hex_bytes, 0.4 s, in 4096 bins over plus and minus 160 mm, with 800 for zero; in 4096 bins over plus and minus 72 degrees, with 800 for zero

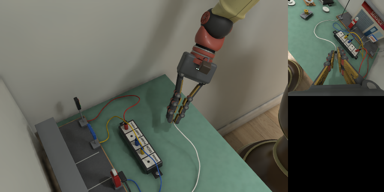R 68 658 479, -40 75 -53, -92 -37 17, 11. Camera 734, -2 76 64, 100 3 0

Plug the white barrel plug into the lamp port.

7AF93C829730922934FFE
